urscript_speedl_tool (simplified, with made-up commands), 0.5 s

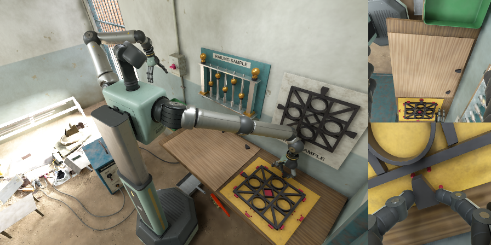R 521 1016 689, -1 100 -1, -36 1 93, 21, tips 0 -26 145, 23 78 145, 0 14 146, -23 78 145. L -246 570 1269, 17 98 -7, 74 -8 67, 126, tips 0 76 145, 23 -74 147, 0 -74 147, -23 -74 147. Base. Camera 1058, -6 63 78, 100 10 0

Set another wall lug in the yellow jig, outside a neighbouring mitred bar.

right: speedl(in_tool([0.000, 0.000, 0.004, 0.00, 0.00, 0.00]), a=5)
right: rq_move(242)
right: set_thumb([0.000, 0.000, 0.000])
right: set_index([0.000, 0.000, 0.000])
right: set_middle([0.000, 0.000, 0.000])
right: set_ring([0.000, 0.000, 0.000])
left: speedl(in_tool([0.000, -0.001, 0.000, 0.00, 0.00, 0.00]), a=5)
left: rq_move(0)
left: set_thumb([0.000, 0.000, 0.000])
left: set_index([0.000, 0.000, 0.000])
left: set_middle([0.000, 0.000, 0.000])
left: set_ring([0.000, 0.000, 0.000])
set_base([0.000, 0.000, 0.000])
